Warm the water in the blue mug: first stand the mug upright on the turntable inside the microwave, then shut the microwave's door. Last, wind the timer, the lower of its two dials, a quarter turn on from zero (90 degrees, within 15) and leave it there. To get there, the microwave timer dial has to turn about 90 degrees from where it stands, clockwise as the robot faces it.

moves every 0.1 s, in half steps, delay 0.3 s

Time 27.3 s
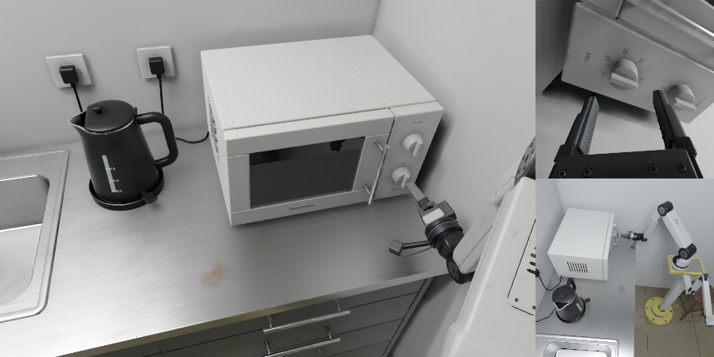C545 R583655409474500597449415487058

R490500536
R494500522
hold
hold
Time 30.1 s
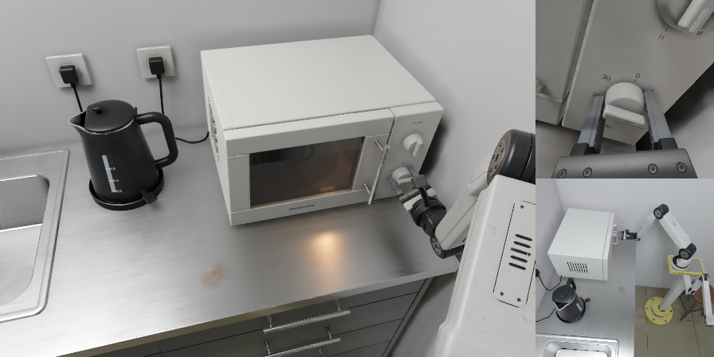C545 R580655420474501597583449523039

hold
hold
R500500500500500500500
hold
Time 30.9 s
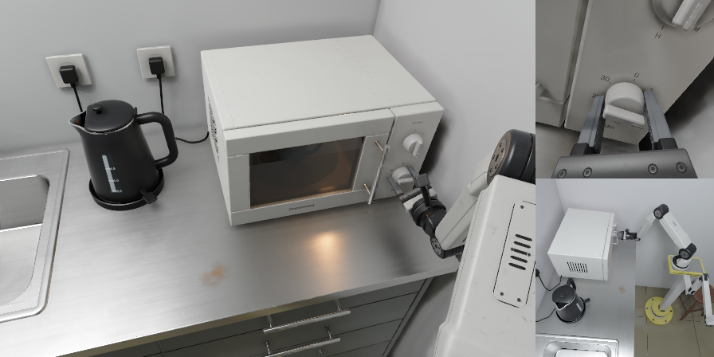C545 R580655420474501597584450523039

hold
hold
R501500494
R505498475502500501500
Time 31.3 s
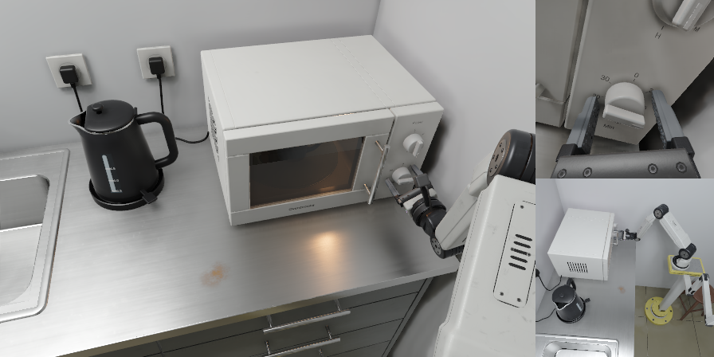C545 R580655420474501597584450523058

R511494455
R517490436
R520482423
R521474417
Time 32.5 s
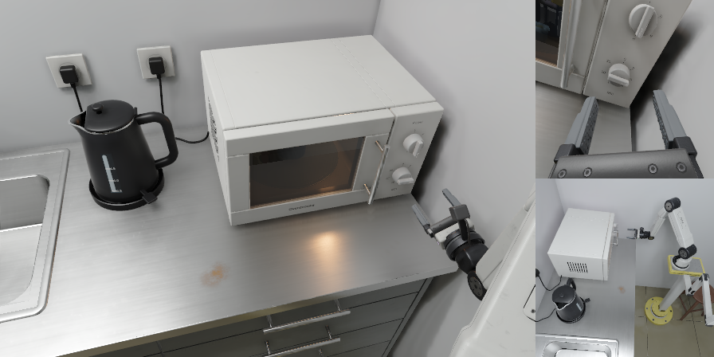C545 R587648394474500597584450522058

hold
hold
hold
hold
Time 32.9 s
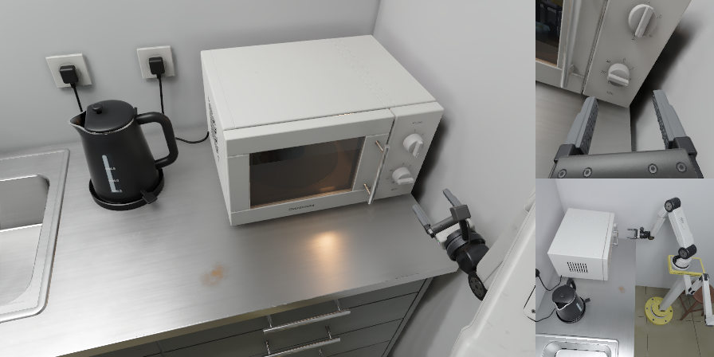C545 R587648394474500597584450522058

hold
hold
hold
hold
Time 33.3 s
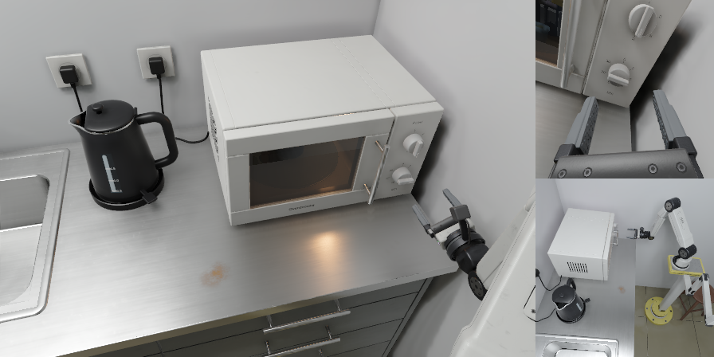C545 R587648394474500597584450522058

hold
hold
hold
hold
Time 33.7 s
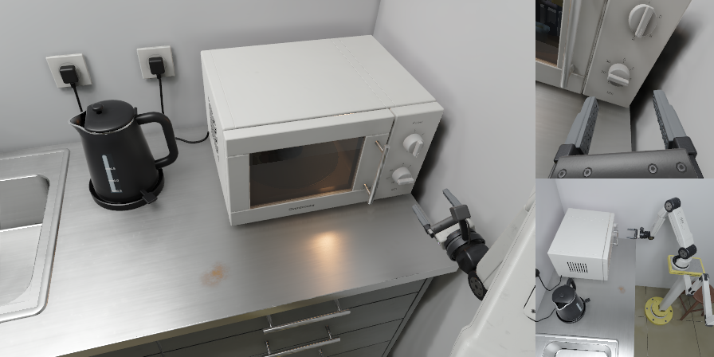C545 R587648394474500597584450522058

hold
hold
hold
hold
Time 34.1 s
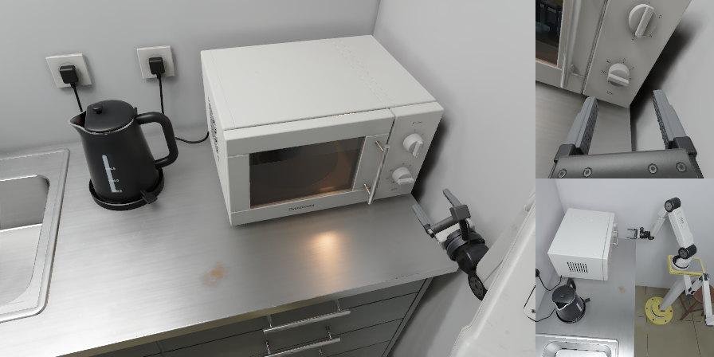C545 R587648394474500597584450522058

done
